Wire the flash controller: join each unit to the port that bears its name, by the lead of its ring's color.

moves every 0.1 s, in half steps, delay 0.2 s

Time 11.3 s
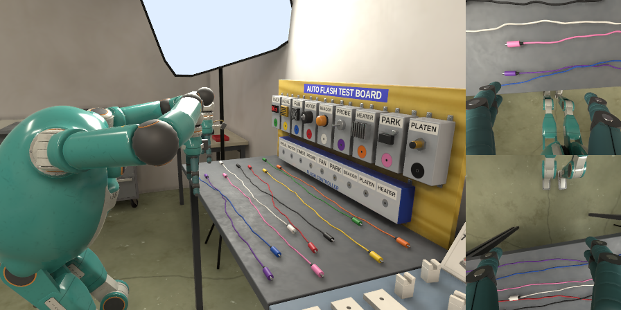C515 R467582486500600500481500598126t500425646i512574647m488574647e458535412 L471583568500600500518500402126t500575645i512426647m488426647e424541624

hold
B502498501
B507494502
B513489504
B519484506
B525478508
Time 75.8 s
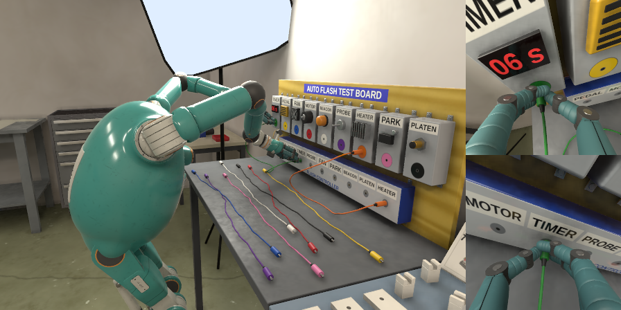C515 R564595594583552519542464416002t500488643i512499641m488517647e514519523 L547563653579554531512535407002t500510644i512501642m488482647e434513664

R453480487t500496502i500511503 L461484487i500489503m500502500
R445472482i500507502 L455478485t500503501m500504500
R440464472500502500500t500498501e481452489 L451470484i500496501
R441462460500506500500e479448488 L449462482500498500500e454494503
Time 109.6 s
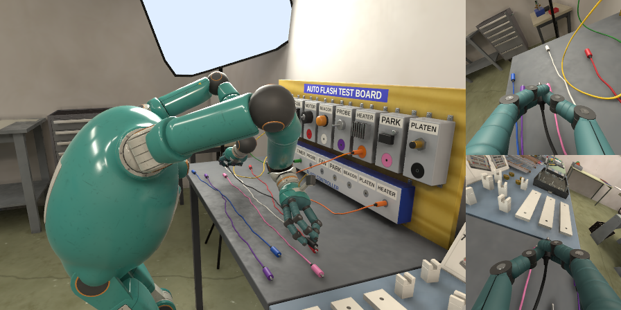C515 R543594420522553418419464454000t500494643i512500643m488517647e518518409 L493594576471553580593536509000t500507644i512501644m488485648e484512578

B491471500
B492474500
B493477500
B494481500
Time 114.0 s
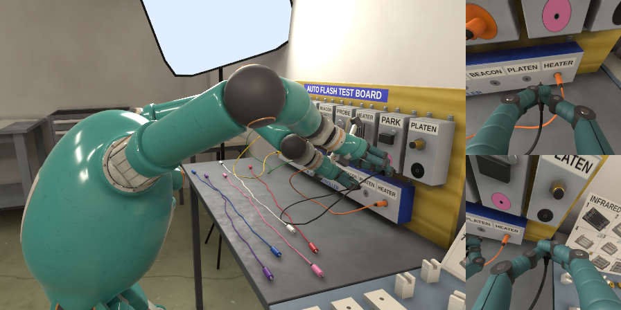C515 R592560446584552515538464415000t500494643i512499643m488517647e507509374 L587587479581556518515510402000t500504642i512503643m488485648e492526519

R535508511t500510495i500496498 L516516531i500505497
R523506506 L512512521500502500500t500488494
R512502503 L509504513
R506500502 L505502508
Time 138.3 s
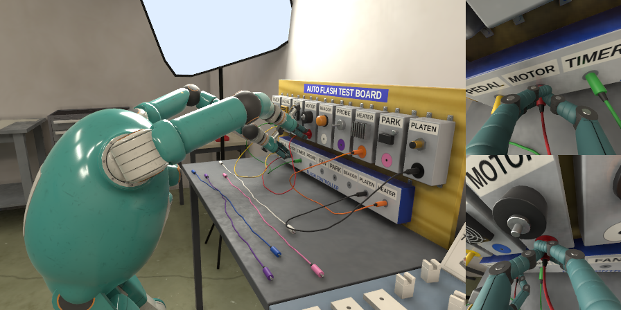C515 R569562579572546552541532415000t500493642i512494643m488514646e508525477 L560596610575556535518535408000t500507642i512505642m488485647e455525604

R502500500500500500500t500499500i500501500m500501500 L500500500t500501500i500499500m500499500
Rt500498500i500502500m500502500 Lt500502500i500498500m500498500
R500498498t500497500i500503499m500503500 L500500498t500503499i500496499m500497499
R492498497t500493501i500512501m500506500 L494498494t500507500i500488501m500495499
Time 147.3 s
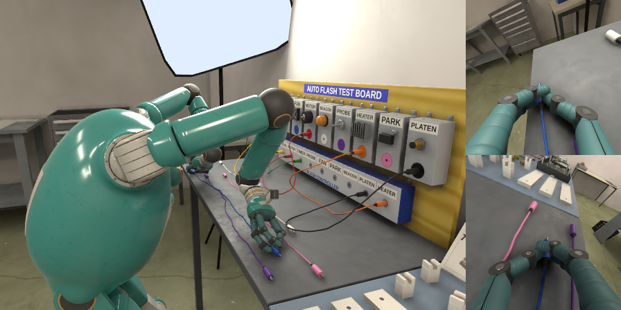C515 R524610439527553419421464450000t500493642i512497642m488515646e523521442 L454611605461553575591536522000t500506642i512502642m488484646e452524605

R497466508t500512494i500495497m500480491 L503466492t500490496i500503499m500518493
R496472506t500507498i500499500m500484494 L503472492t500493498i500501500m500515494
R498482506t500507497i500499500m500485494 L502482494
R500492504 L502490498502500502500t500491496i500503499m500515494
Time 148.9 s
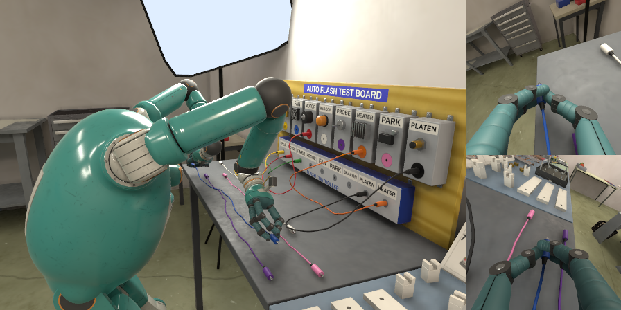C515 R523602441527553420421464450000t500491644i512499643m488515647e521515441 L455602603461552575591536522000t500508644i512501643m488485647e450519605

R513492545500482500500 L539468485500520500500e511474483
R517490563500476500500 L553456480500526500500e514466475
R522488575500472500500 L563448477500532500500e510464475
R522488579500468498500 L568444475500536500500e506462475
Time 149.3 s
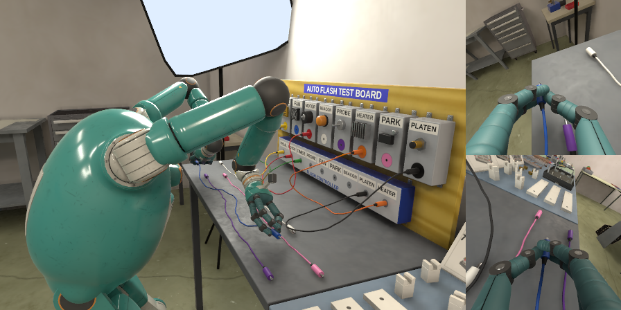C515 R525601448534553422426464443000t500491644i512499643m488515647e520515445 L461598601468553579592536514000t500508644i512501643m488485647e451516603

R522488581500466498500 L570444475500536500500e502462476
R522486581500466500500 L572442473500536500500e498462478
R524486580500466500500 L572442473500538500500e493462480
R524486580500466500500 L570442475500538500500
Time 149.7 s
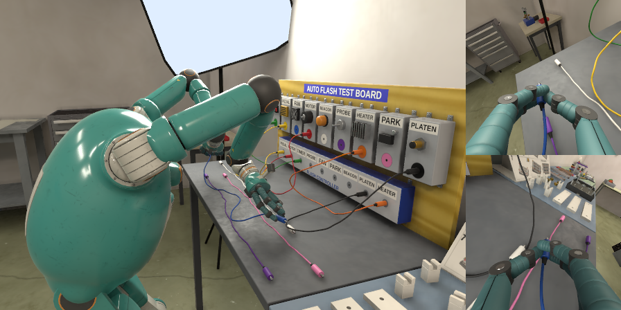C515 R530598465551552432440465428000t500491644i512499643m488515647e516514455 L476586596489553584593536489000t500508644i512501643m488485647e453508597

R522488581500464500500 L570444477500536500500
R524486580502464498500e480490528 L570442477500536500500
R524488580500464498500e480488526 L569446479500536500500
R524488580500464500500 L565454487500536500500
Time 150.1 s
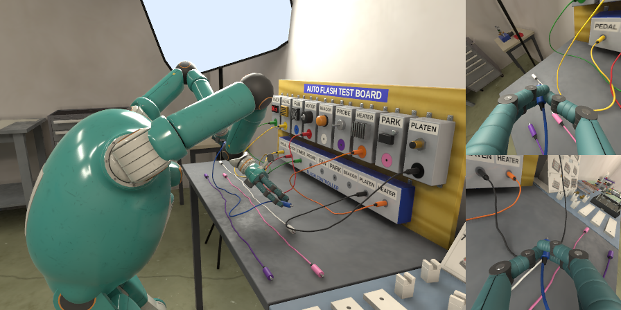C515 R535595483567552447461464415000t500491644i512499643m488515647e512513463 L492573590513553584586536464000t500508644i512501643m488485647e451501594

R524486580500464500500 L564464493500536498500
R524488578500464500500t500512494i500495497m500482492 L560478502500538500500t500488495i500505497m500517493
R524486580500464498500t500511495i500496498 L557486508500538500500t500490496i500503498m500516494e470522534
R524486580500466498500t500512495i500495498 L553492514500536500500t500487494i500506497m500519493e469528538
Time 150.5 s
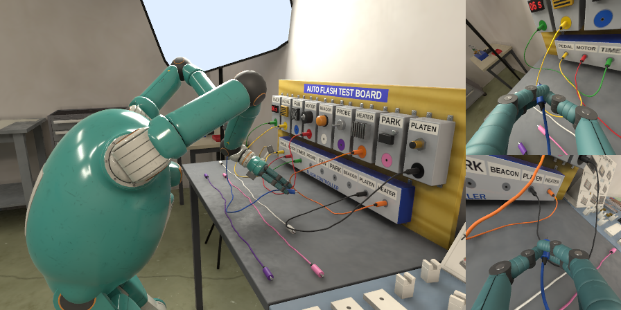C515 R541592501579552467485464408000t500491644i512499643m488515647e509511468 L507563587535553577573536442000t500508644i512501643m488485647e446498594

R526486580500466500500 L551496518500536500500t500484492i500508496m500521491
R526486578502466500500t500510496i500497498m500483493 L551496518500538498500t500481489i500510494m500524489
R526486578502466500500t500515492i500494497 L551498516500538498500t500478487i500512493m500526487
R526488578500466498500t500519490i500491495m500480492 L551498516500538500500t500476485i500514492m500528486
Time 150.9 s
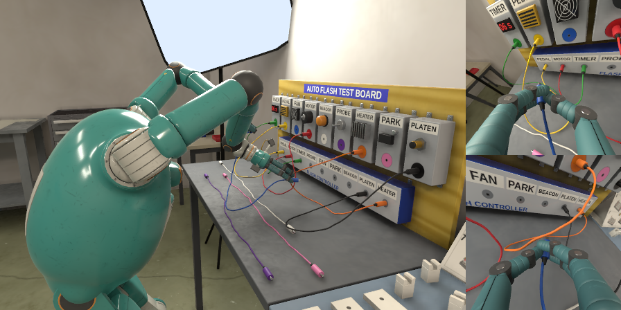C515 R547589520585551488509464407000t500492644i512498643m488515647e507511470 L520561589554554565554536424000t500508644i512502643m488485647e440502601

R528490576500468498500t500521488i500489494m500477490 L551496518500536500500t500475484i500514491m500529485
R533498570500472500500t500524486i500487493m500475489 L554498520498534500500i500514491m500530484
R539508561500476500500t500526483i500486491m500472486e503522512 L560500520498532500500e493510509
R546520551500482500500t500527482i500485490m500471485 L564506521500526500500e512504499
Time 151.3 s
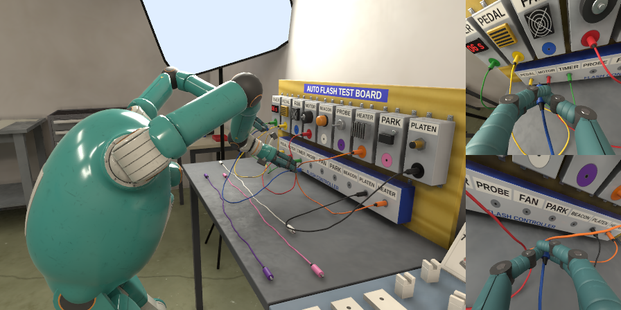C515 R552587538586551510531463412000t500493644i512497643m488515647e507513472 L532560592570554547531536412000t500507643i512503642m488485647e433507607

R551528538502490500500m500470485 L566508521500518498500e528506494
R550532526502494500500i500485491 L564512519500510500500e537506489
R547526517t500524485i500487493m500472487 L557510518500506500500e537504487
R537518509t500519489i500491495m500476489 L543508513t500478487i500512493m500529486
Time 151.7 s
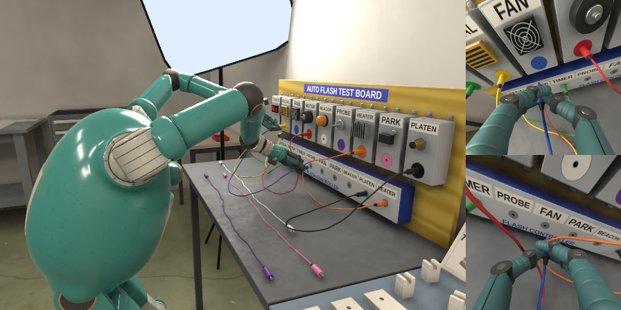C515 R562591549584551521543464417000t500494643i512496642m488516647e508520475 L546561597578554532514536408000t500507643i512504642m488485647e435509607

R525512506500500500500t500513493i500495497m500481492 L529506510t500483491i500508495m500525488
R514502505t500510495i500497499m500483494 L516502505t500489495i500504498m500520491
R506502504 L508502503t500492497i500501500m500518493
R502500502 L504500500t500491496i500502499
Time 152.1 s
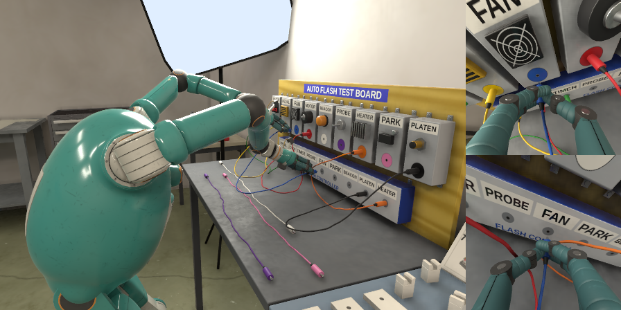C515 R570595552583551522544464418000t500494643i512497643m488516648e509527476 L556563600578554530511536407000t500507643i512503642m488485647e442510605

L502500500m500517493
hold
hold
hold
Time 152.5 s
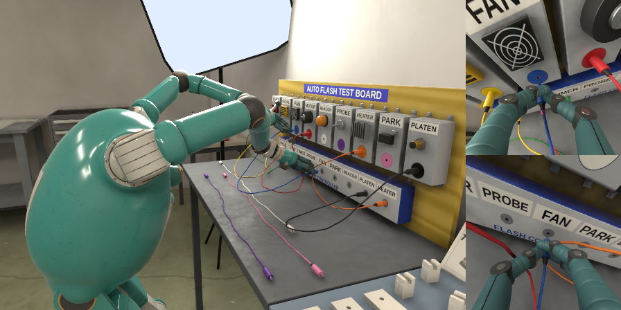C515 R571595553583551522544464418000t500493644i512498644m488516648e509528476 L557564600579554530512535407000t500508644i512502643m488485647e443510604

hold
hold
hold
R500498500
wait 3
R504502502498504502500 L504498502
R508502503498508502500 L508498503
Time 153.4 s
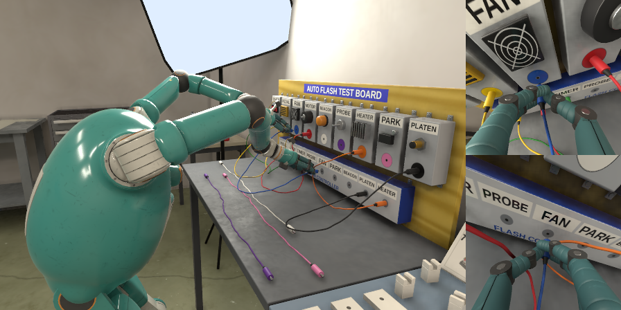C515 R571595553583551522544464418000t500493644i512498644m488516648e509528476 L557564600579554530512535407000t500508644i512502643m488485647e443510604

R510502505500508502500 L510498505
R510500505 L508500505
R508500503 L508500503
R508500503 L508500503
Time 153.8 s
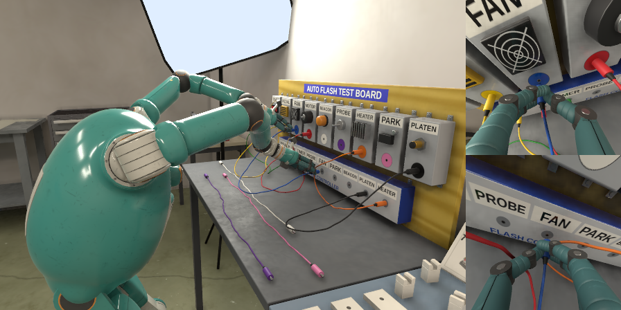C515 R573595553584552518540464416000t500493644i512498644m488516648e509530478 L559563601579554530512535407000t500508644i512502643m488485647e444510604

R510500503 L510500503
R512502503 L512502503
R514500501 L512502503t500488495i500504498m500518492
R514500501t500515492i500494496m500481492 L512502505t500485493i500506497m500520491
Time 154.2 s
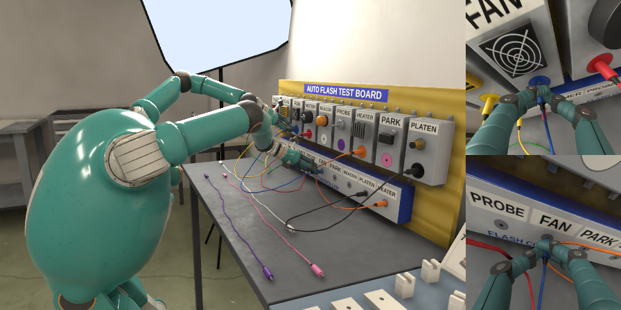C515 R575595554584552518540464416000t500493644i512498644m488516648e508531479 L561563601578554530512535407000t500508644i512502643m488485647e445510603

R516500503t500518491i500491495m500478491 L515502507t500482490i500509495m500523489
R518500503t500520488i500489493m500476489 L517502509t500479488i500511493m500525488
R524502502t500523486i500487493m500473488 L521504509t500476486i500512492m500527486
R528504502t500525484i500485491m500471486 L525504510t500474484i500514491m500529485
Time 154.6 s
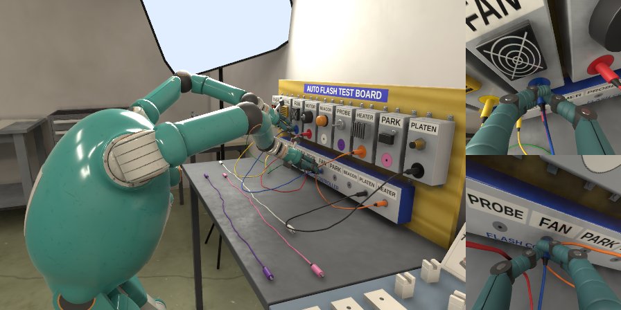C515 R576595554583552518540464416000t500493644i512497643m488516648e508533479 L561563602578554530512535407000t500508644i512503643m488486646e447511603

R528504502500502500500t500526483i500485491m500470485 L527506512t500473482m500527487
R530502502 L523506510
Ri500486491 L521504510
hold
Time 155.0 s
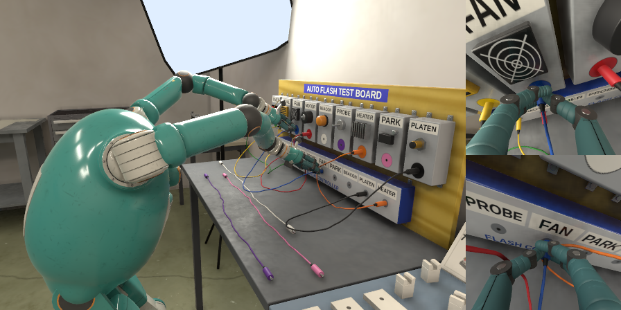C515 R577595555583553517540464416000t500494643i512496642m488515647e508534480 L563563602578554530512535407000t500507643i512505641m488486646e448511602

hold
R514502501t500522486i500489493m500473487 L510502505t500486493i500506497m500515495
R504502500500500500500t500509495i500502499m500484493 L500500502t500501500i500501500m500501500
R502502500t500492501i500517503m500498498 L500500500500500500500t500502500i500499500m500499500
R502500500t500486503i500521504m500503499 Lt500502500i500498500m500498500
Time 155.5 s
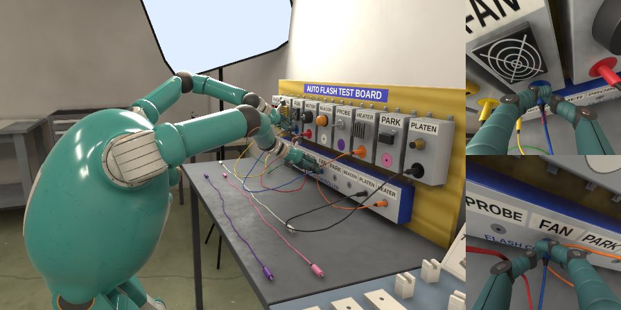C515 R577595555583553517540464416000t500494643i512496642m488516647e508535480 L563563602578554531512535407000t500507643i512504642m488485647e448511602

R500500500t500485503i500521504 L500500498t500502500i500496500m500497500e502494496
R492498501t500487503i500519504 L492498497t500506501i500487502m500494500
R482494499t500496501i500516503m500501500 L479494493t500508501i500483503m500494499
R470490500i500511502 L469490492t500507502i500484504m500497500
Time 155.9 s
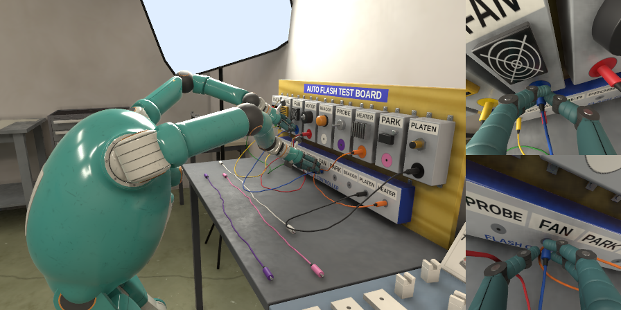C515 R577595555583553517540464416014t500483645i512511644m488519647e508533480 L563563602578554531512535407000t500510643i512503642m488482647e447510602

R460484503t500502499i500506501m500499499 L459482487t500505501i500489503m500501500
R454478507t500502500i500498500 L449474484t500503501i500493502m500504500
R455470513i500494500m500499500 L443466484500498500500
R457460517i500493499 L441462486500496500500e449484510
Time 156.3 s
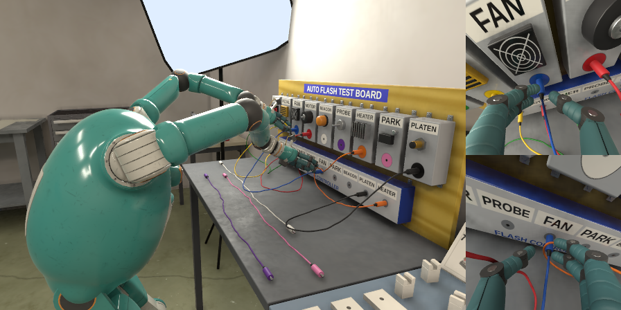C515 R571593555583553517540464416026t500479646i512525647m488520647e507529479 L556561600578554531512535407019t500517645i512486646m488478647e442509604

R463444517 L439470492500490500500t500501500
R471430514 L442484500500484500500
R479416508e480448495 L447504514500478500500e477514514
R484410501 L450524524500472502500e491518513
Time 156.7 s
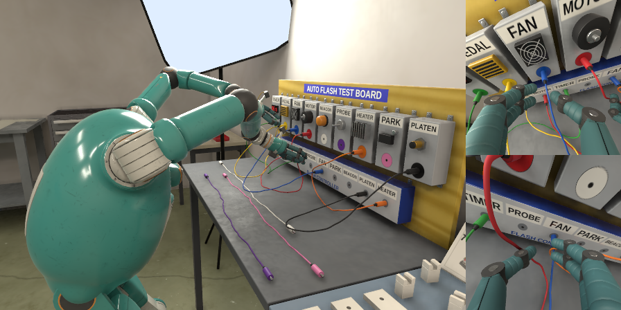C515 R561584558583553517540464416022t500480646i512520647m488519647e504522480 L543553597577554534515535408021t500519645i512482647m488481647e431506607

R486408497 L452536530500466502500e500510506
R483414491500504500500 L454540529500464500500
R473438482500508500500 L454542529500464500500
R460460475500512500500 L454540531500462500500
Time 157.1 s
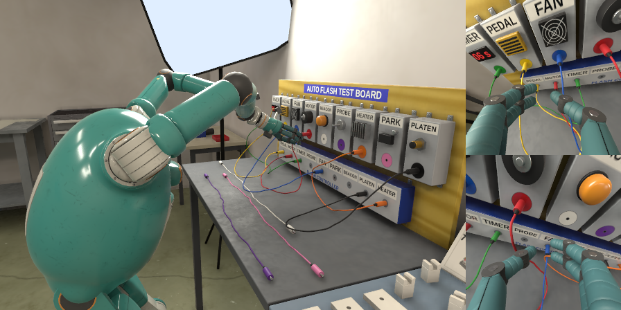C515 R557564559583553517540464416021t500480646i512519646m488519647e500511478 L532557602569554549534536413021t500520645i512482647m488481647e428509609

R447494466500516502500 L454542531500462500500
R439516456500522500500 L454542531500462500500
R436534449500526500500 L454542531500462500500
R440544448500530500500 L454542531500464500500
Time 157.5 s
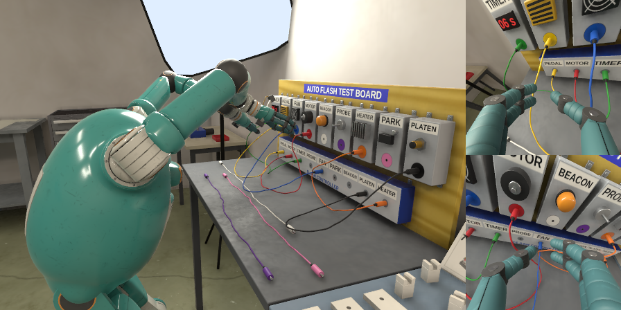C515 R549556553584553510533465412021t500480646i512519646m488519647e497503476 L521566609553554566557535426021t500520645i512482647m488481647e430511610

R448550450498532500500 L454542533500464502500e522504494
R458552451498534500500 L456540533500462500500
R466554450500534500500 L456540533502462500500
R472556452500536502500 L454542533500464502500
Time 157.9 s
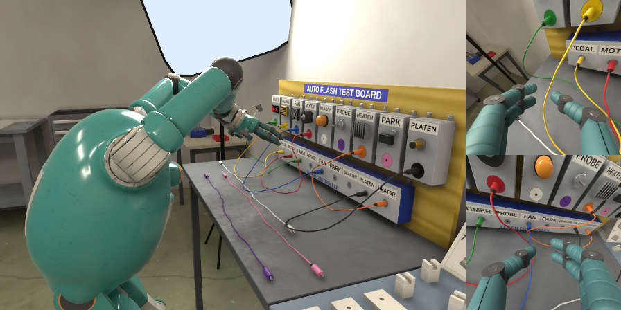C515 R536564542585553492513464407021t500480646i512519646m488519647e494502478 L510575617533554578575535444021t500520645i512482647m488481647e435513609

R474556452500536502500 L456542533500464500500
R477554454500536500500 L456540533500464500500
R479550459498536500500 L458538531500464500500
R481542465498538500500e496536522 L462534529500464500500
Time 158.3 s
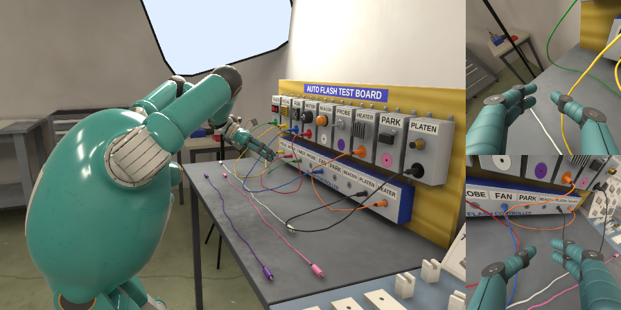C515 R529576530579553470489465407021t500480646i512519646m488519647e494508483 L500584624510553584588535467021t500520645i512482647m488481647e438516609

R486532473500536500500e488526523 L468530524500466500500e522516496
R491522483500536500500e484522523 L473526520500468500500
R495510490500536500500e486524523 L481522517500470500500
R498512494500536502500e486530523 L485530517500474500500
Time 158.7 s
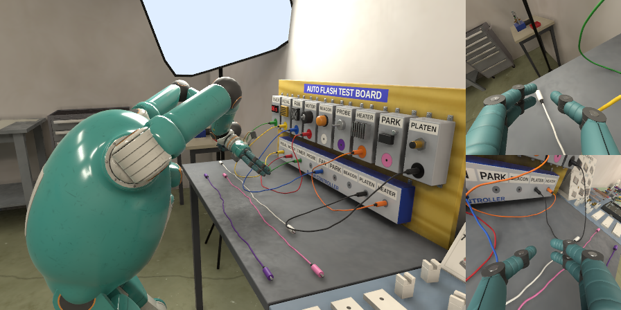C515 R525586522568553449464464414021t500480646i512519646m488519647e493516488 L491592631487553584593536492021t500520645i512482647m488481647e442521610

R500506498500536502500e486532523 L491530517500482500500
R500498502500536500500 L493524515500488500500
R500500498500536500500 L493524513
R502502496500534500500 L497520510e508502499
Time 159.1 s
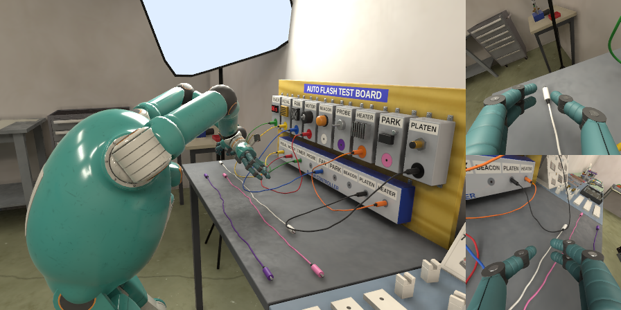C515 R524588520551553433442464427021t500480646i512519646m488519647e489522493 L487598634471553580593535510021t500520645i512482647m488481647e446524609

R502510494500532500500e487544519 L498516506
R500512494500530500500e476540524
R502518494500522500500e481536517 L498504502
R503524492500514500500e494528506
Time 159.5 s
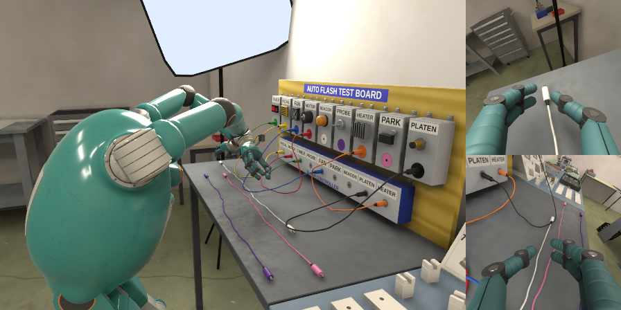C515 R524588519532553422425464445021t500480646i512519646m488519647e488532496 L486602637469553579593536512021t500520645i512482647m488481647e447526609

R505526488500508498500e508518497
R505524486500504498500e516508493
R503518490500502500500e514506493
R502514494e510506495 L500502500
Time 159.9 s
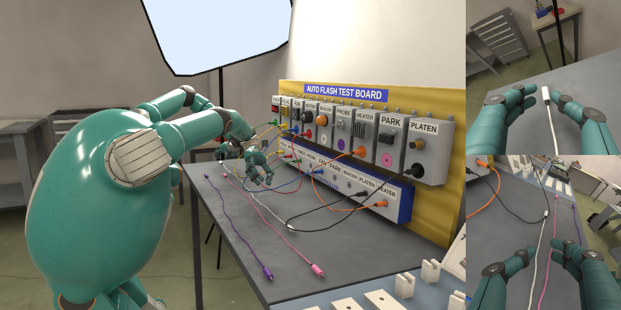C515 R524593517522553418418464455021t500480646i512519646m488519647e486538498 L486602637469553579593536512021t500520645i512482647m488481647e447526609

Re506502498
hold
R500500500
hold
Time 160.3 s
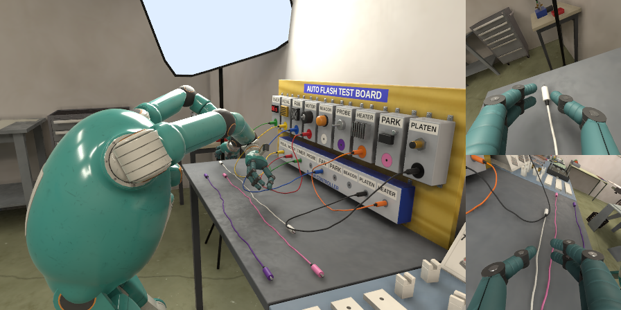C515 R524596515521553418418464456021t500480646i512519646m488519647e489539497 L486602637469553579593536512021t500520645i512482647m488481647e447526609

hold
L498504506
L495508512
L493514519
L493520521
L493524515
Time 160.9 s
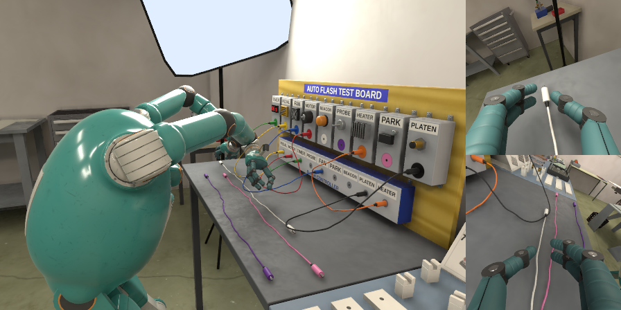C515 R524596515521553418418464456021t500480646i512519646m488519647e489539497 L486603638469553579593536512021t500520645i512482647m488481647e447526609

L496524506
L500518502
L500512500
hold
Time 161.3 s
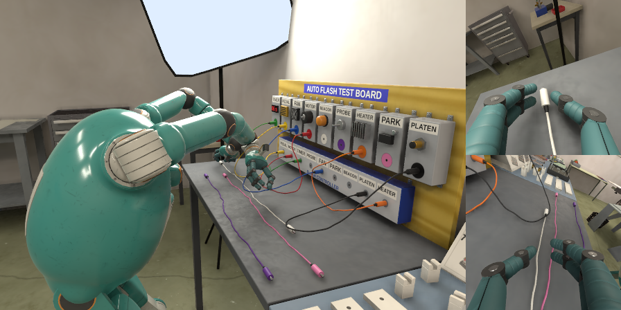C515 R524596515521553418418464456021t500480646i512519646m488519647e489539497 L484608641469553579593536512021t500520645i512482647m488481647e447529610

hold
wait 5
L502502500t500495500i500505500m500505500
L502504500500500498500
L500506500i500505500m500505500
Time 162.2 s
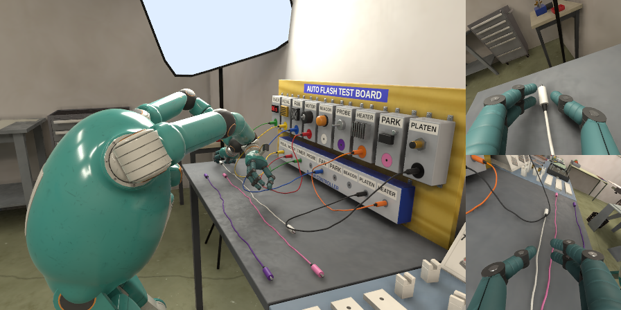C515 R524596515521553418418464456021t500480646i512519646m488519647e489539497 L484609641469553579593536512021t500520645i512482647m488481647e447530610

L500506500t500495500i500505500m500505500
L500508500t500495500i500505500m500505500
L500508500i500505500m500501500
Lt500501500i500505500
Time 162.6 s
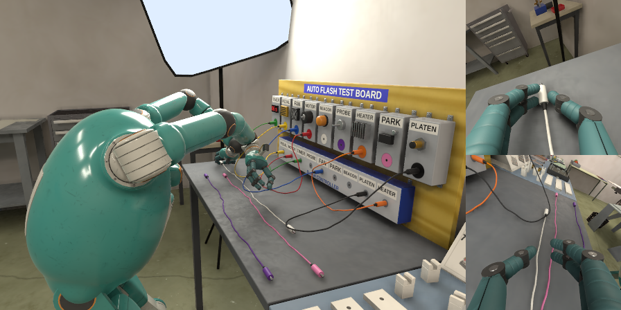C515 R524596515521553418418464456021t500480646i512519646m488519647e489539497 L485610641470553579593535512011t500514645i512487647m488486647e448530610

Li500505500m500501499
Lt500494498i500504498m500508497
Lt500482492i500512494m500517493
Lt500472484i500519488m500525488
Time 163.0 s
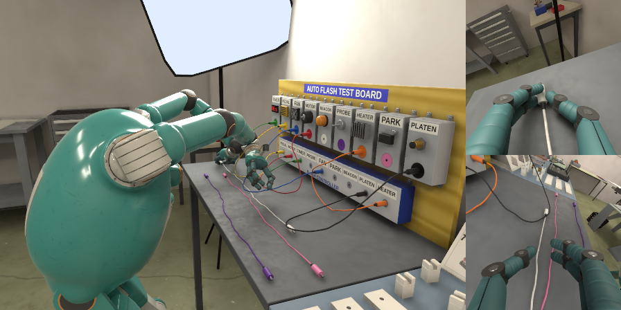C515 R524596515521553418418464456021t500480646i512519646m488519647e489539497 L485611641470553579593535512006t500512645i512493647m488485647e448531610

Lt500472482i500519489m500529486
Lm500530485
Lt500475484i500513492m500531485
Lm500531484
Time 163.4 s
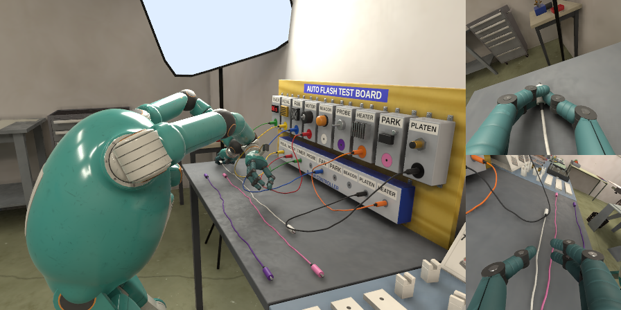C515 R524596515521553418418464456021t500480646i512519646m488519647e489539497 L485611641470553579593535512000t500507643i512502642m488485647e448531610

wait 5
L498502500
L498496500
L498488500
L500478498t500478487i500511494m500530485
L502470494t500483491i500507496m500526488
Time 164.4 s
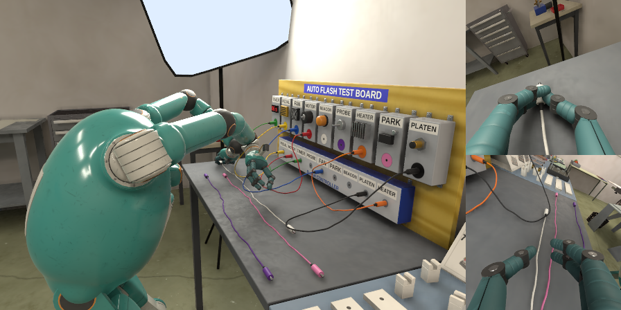C515 R524596515521553418418464456021t500480646i512519646m488519647e489539497 L485611641470553579593535512000t500506643i512503642m488485647e448530610

L501466490t500489495i500502499m500521491
L501472492t500492497i500501500m500519493
L502482494
L502492496
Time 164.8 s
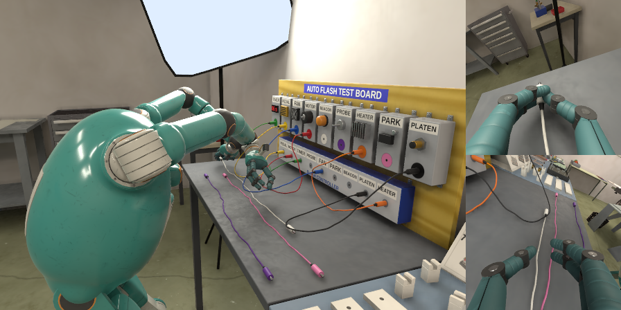C515 R524596515521553418418464456021t500480646i512519646m488519647e489539497 L485605640470553579593535512000t500507644i512502642m488485647e446527610

hold
Lt500489495m500518492
L500500500
hold
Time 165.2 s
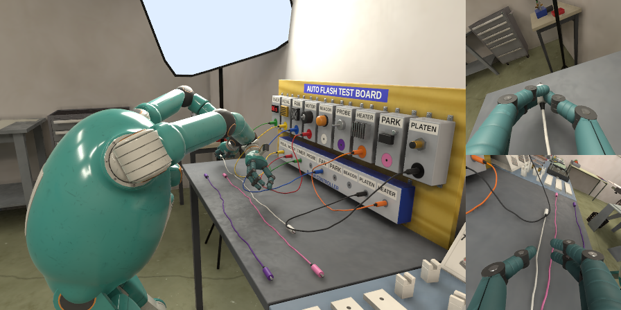C515 R524596515521553418418464456021t500480646i512519646m488519647e489539497 L485602639470553579593535512000t500508645i512501643m488486648e445526610

L498500506
R500502498 L497498512
R500504498 L491498521
R502504498 L488496531
R502506496 L485494541
